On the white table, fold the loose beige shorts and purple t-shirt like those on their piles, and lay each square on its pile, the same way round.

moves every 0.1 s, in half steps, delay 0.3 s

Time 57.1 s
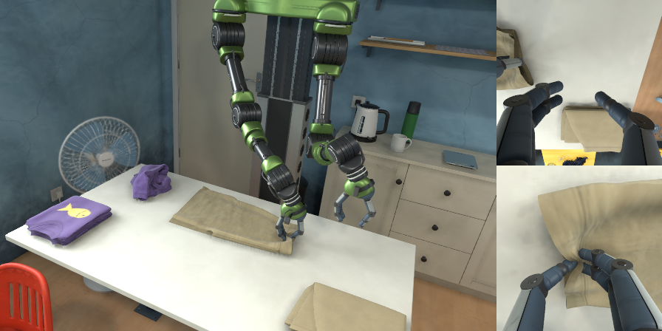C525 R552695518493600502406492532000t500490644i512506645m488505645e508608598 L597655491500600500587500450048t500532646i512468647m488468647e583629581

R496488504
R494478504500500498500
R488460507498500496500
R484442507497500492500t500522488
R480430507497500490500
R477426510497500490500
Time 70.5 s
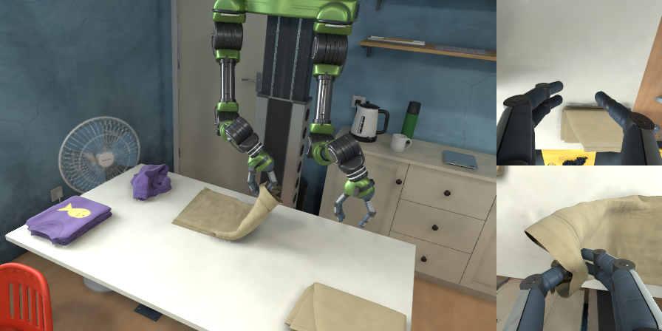C525 R525655528515599493406516531000t500492641i512509645m488510645e489626620 L596655491500600500587500450048t500532646i512468647m488468647e583629581

R421476524485498493500m500483492
R416484528485498489500
R412488528483498487500
R410492531485498485500
R410494532485498485500
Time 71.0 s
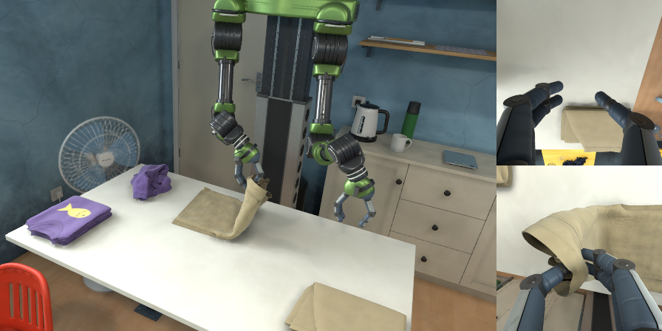C525 R512650532520597485407523528000t500492641i512509645m488510645e483629627 L596655491500600500587500450048t500532646i512468647m488468647e583629581

R410496532485496485500
R410500532485496485500
R412504530487496485500
R412510530491498483500
R414520530493498482500
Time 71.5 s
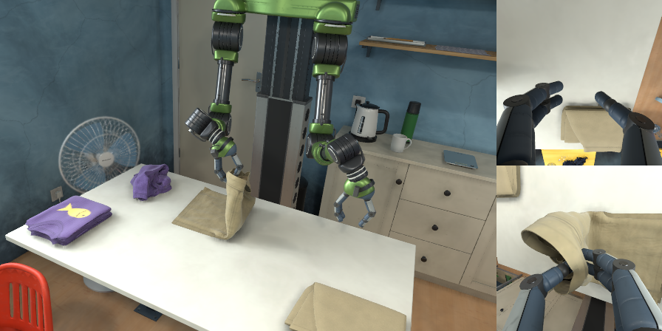C525 R494649538530592475409536523000t500492641i512509645m488509645e478631636 L596654491500600500587500450048t500532646i512468647m488468647e583629581

R414530530495498482500
R416536528495496482500
R420540528495496484500
R424544526497498484500
R430550525501498484500
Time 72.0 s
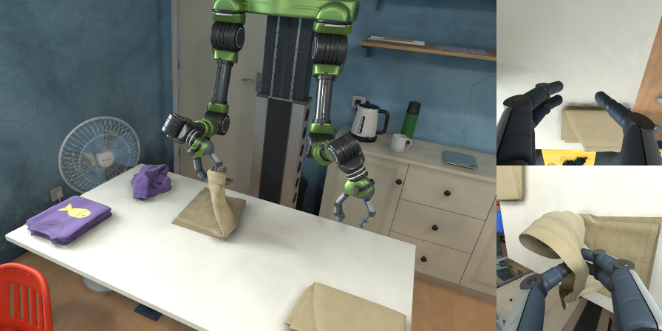C525 R477653543542586471414548519000t500492641i512508645m488509645e474632640 L596654491500600500587500450048t500532646i512468647m488468647e583629581

R435552523503498486500
R443550518501498486500
R453544515501498490500
R465540513501500492500
R473530510502500494500
